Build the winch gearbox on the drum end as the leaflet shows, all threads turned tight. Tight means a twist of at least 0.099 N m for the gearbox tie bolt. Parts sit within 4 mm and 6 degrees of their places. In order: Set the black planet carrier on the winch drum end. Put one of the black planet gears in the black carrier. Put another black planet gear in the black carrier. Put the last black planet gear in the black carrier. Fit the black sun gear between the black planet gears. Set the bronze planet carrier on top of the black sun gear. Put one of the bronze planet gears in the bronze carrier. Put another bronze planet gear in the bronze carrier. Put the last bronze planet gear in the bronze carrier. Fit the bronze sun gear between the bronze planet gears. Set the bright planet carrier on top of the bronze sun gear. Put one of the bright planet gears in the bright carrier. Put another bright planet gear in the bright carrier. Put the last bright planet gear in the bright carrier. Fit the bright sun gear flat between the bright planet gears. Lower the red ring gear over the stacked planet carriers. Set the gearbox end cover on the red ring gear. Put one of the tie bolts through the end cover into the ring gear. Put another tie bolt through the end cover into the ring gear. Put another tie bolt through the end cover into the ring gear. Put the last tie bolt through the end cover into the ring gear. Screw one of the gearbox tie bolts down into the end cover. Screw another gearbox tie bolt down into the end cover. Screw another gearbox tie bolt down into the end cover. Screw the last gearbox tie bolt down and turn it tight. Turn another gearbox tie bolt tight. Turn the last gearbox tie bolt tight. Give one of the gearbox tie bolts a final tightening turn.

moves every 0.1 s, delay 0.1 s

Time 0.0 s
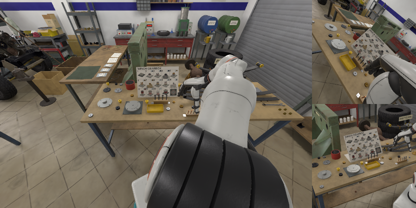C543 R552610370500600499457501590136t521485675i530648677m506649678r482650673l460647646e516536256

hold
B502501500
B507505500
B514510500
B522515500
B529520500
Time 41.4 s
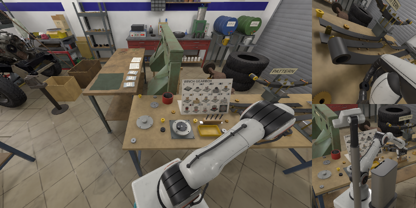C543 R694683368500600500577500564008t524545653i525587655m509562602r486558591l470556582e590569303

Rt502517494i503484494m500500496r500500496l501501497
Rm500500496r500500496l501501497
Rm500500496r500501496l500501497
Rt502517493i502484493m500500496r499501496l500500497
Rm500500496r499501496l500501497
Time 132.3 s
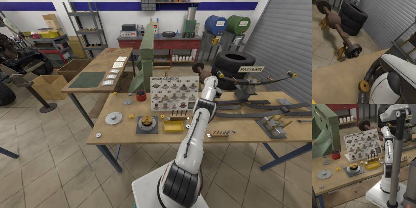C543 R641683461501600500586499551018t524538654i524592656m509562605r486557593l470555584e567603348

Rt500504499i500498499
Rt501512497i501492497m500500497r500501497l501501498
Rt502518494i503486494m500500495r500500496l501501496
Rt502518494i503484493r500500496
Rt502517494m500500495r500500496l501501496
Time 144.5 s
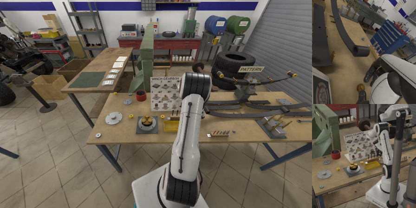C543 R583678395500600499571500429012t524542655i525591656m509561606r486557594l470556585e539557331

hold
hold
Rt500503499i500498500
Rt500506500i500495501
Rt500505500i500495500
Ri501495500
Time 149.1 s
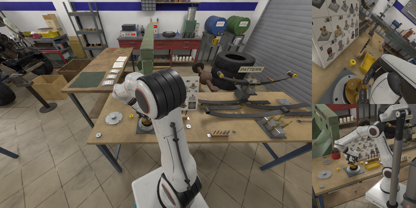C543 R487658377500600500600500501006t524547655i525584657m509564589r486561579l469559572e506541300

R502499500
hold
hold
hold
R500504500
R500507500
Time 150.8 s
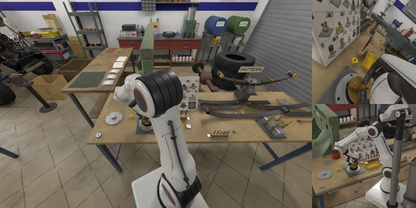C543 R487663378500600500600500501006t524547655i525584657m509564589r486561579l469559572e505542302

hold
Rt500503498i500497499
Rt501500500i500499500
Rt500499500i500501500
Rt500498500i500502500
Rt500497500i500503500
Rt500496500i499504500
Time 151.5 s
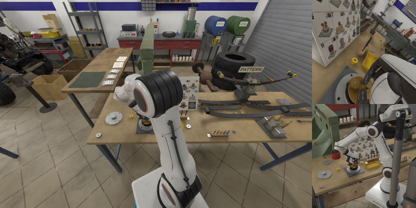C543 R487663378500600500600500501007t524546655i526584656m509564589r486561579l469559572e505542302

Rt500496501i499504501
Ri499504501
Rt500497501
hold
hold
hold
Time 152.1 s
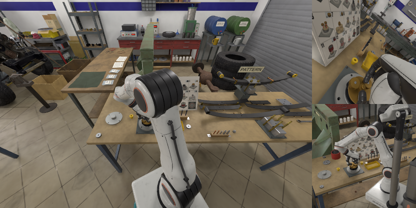C543 R487663378500600500600500501013t524542655i525588656m509564589r486561579l469559572e505542302

R501490499r501500500l499500500
R501480499
R501475499t500502500m500499505r500499502l500499502
R501478499t500503500m500499508r499499506l502497508
R500486500t500503499m500499508r499498505l501498505
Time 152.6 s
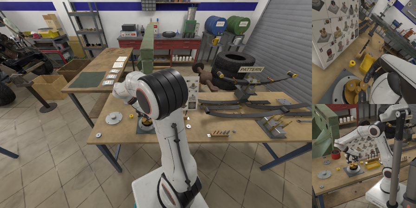C543 R487655378500600500600500501014t524541655i525589657m509563592r486560581l468558573e507540299

R501495500m500500508r500497509l502497505
Rm500499507r500498506l501498504
Rt500501500m500498505r500501505
Rm500501502r500500502l500501502
Rt501496505i499506507l500501501
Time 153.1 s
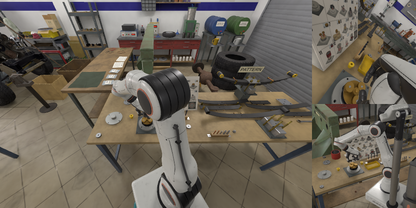C543 R487652378500600500600500501010t524544655i525590657m509561603r486558591l470554582e508540298

Rt500480518i496524519m500501501l500501501
Rt501464522i496544520r500499501l500501502
Rt500456515i499543510m500499502r500500502l501500502
Rt498463503
Rt497479497i501513497
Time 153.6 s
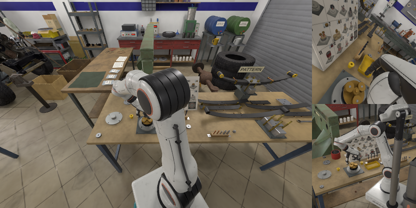C543 R487652378500600500600500501080t524500679i521639678m509562605r486557593l470555584e508540298

Rt497490497
hold
hold
hold
R498500503500498500500t500509501i500489502
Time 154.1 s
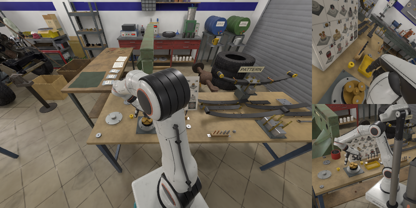C543 R487652378500600500600500501099t521484675i521648676m509562605r486557594l470555585e508540298

R495501507500495500500t500515502i500483502
R492501510500493500500t500516501i500483501
R490501513501492500500t500512500i500488500
R488502516501491500500t500511500i500488500
R487503518500490500500t500512500i500487500
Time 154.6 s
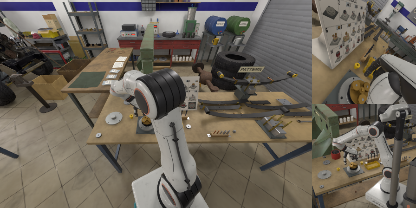C543 R483653383500600500599500512069t521504677i521626678m509562605r486557594l470555585e506541300

R486502519500489501500t500512500i500488500
R487502518501489501500t500510500i500495500
R487502518501489501500t500509500i500495500
R486502519501489500500t500503500i500493500m500500499r500500499l500500499
R486502519501489500500t500499500i500498500m499500500r499500500l500501500
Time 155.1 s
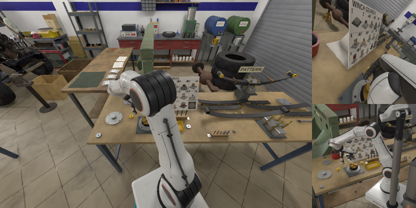C543 R475655393500600499595500532045t521521677i521612678m509562605r486557594l470555585e502544305

R486502519501489501500t500499500i500499500l500500501
R487502518501489501500t501510499i501492499m500500498r500500498l500500499
R487501518501489501500t500502500i500501500m500500501r500500501l501500500
R486502518501489501500t500501500i500503500m500500501r500500501
R486502518501489501500l500500501
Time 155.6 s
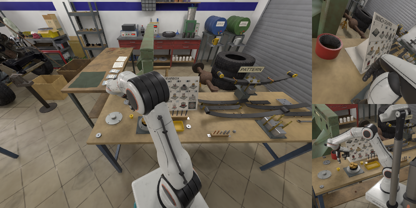C543 R468657403501600499587500550037t522525676i522605678m509562604r486557593l470556584e498547309

R486502518501489501500
R487501518501489501500
R487502518501489501500
R487502518501489501500
R486502519501489501500
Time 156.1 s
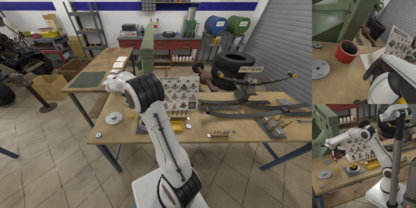C543 R459659414500600499573500568042t521523677i522610678m508562606r486557594l469556585e495550313

R486502519501489501500
R487502518501490501500
R487502518501490501500
R487502519501489501500
R487502519501489501500
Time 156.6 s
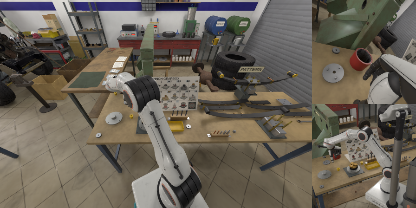C543 R451661425501600499558501582042t521523677i522610678m508562606r486557594l469556585e493555318

R487501519502489501500
R486501519502489501500
R487502518501489501500
R487502518501489501500
R487502519501489501500
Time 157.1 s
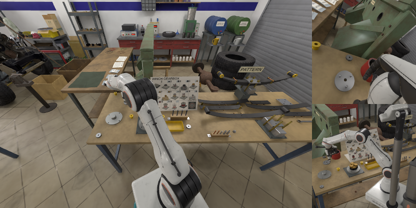C543 R443662435501600499539500592042t521523677i522610678m508562606r486557594l469556585e491560323

R487501518501490501500
R489501516501491501500
R491501514501492501500
R493500511501494501500
R495500507501496501500
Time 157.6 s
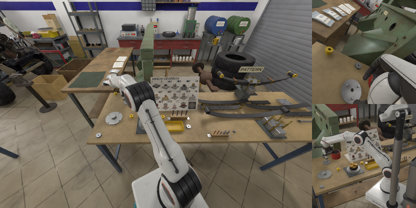C543 R436664444501600499522500597042t521523677i522610678m508562606r486557594l469556585e489566329

R498499504501498501500
R500499501
hold
hold
hold
hold
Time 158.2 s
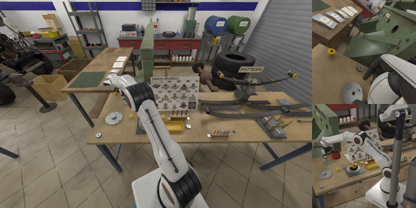C543 R435664446500600500520500598042t521523677i522610678m508562606r486557594l469556585e488568330

R501503499500503500500
R500508499500506500500
R499514499500508500500
R499515499500508500500
R500517499500505500500
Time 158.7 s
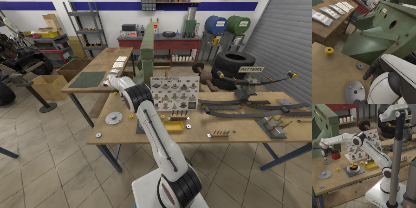C543 R434669446500600500529500596042t521523677i522610678m508562606r486557594l469556585e486570331

R501517499500502500500
R501515500500501500500
R501509500
R501504499
hold
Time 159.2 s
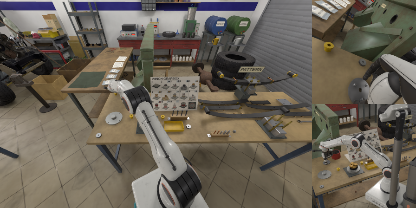C543 R434676446500600500532500595042t521523677i522610678m508562606r486557594l469556585e484575333

hold
Rt500506500i500495500
hold
Rt500506500
Rt501506500i500495500
Rt501505500
Rt501505500i500495500
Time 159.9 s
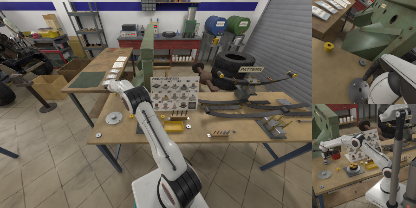C543 R434675446500600500532500595036t521527677i521607678m508562606r486557594l469556585e484575333

Rt501505500
Rt500505500i500495500
Rt500501500i500495500
Rt500502500i500499500
Rt501512498i501490498m500500498r500500498l501500498
Rt502522495i502480496m500499495r500500496l501501496
Rt502530492i503472493r500500496
Rm500500495r500500496l501501496
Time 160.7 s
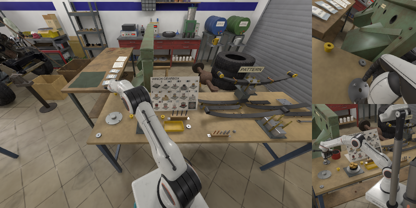C543 R434675446500600500532500595033t521529677i521605678m509561602r486557591l470556582e484575333

Rt503530493m501500495r500500496l501501497
Rr500501496l501501497
Rm500500496r500501496l500501497
Rm500500496r500501496l500501497
hold
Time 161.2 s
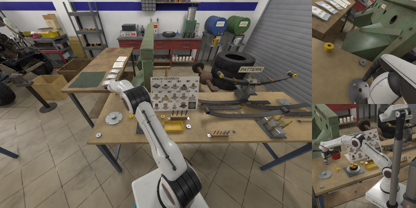C543 R434675446500600500532500595033t521529677i521605678m509561595r486558585l470558577e484575333

R502497499m500501496r500501496l500501497
R502487499
R502476499
R501469499m500502498r499502498l500500499
R501476499
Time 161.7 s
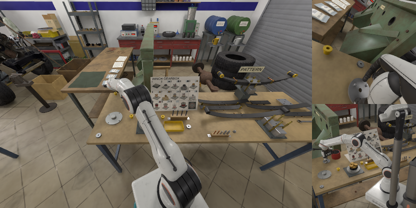C543 R434669446500600500532500595033t521529677i521605678m509562590r486559581l469559573e485573332

R501488500
R501496500
hold
hold
R508496491500504500500
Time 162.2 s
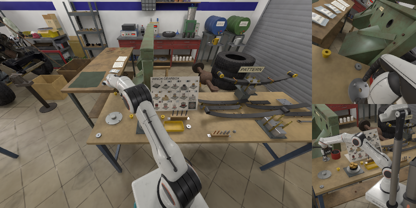C543 R434665446500600500532500595034t521529677i521605678m509564589r486560579l469559573e486571331

R515493482500509500500
R521489473500513500500
R525488467500516500500
R528488464500518500500
R529488464499519499500
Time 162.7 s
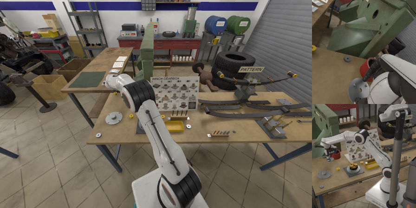C543 R444661434499600501552500586034t521529677i521605678m509564589r486560579l469559573e489562325

R529488463498519499500
R529488463498518499500
R529487463499518499500
R529487463499519499500
R529488463498519499500
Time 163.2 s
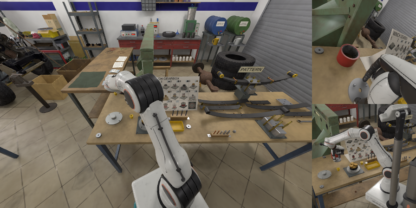C543 R459655414499600502578500563034t521529677i521605678m509564589r486560579l469559573e495551314

R529488463498519499500
R529488463498519499500
R529488463498519499500
R529488463498519499500
R529489463498519499500
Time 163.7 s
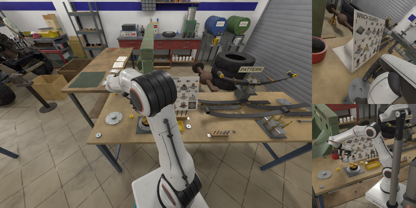C543 R474649395499600501595500532034t521529677i521605678m509564589r486560579l469559573e502543304

R529492464498518499500
R527496467498517499500
R519507476499512499500
R510516487499507499500
R504513495
